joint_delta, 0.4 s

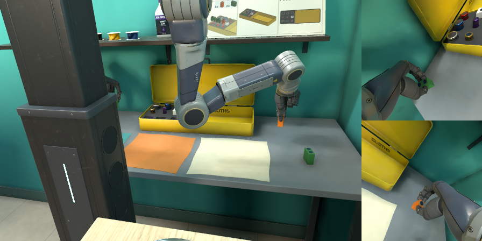R joints 0 14 66 101 21 -86 -60, 367 -463 110, 5 -3 -100, 99 -11 5, 14, tips 15 33 124, 23 63 125, 6 61 125, -10 43 56, -22 42 51. L joints 7 21 21 82 25 -80 -57, 524 285 91, 3 -1 -100, -88 48 -3, 14, tips 15 -31 125, 24 -59 126, 6 -61 125, -10 -43 56, -22 -41 51. Torso joints 600. Base. Camera -551 -370 480, 88 27 -39, 26 -96 -6

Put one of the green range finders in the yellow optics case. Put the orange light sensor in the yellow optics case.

R315276412603572635763486t501515495i500493498m500493497r500500501l500500500 L481465495552504493528486t503481494i498511496m500507497r500500500l500500500
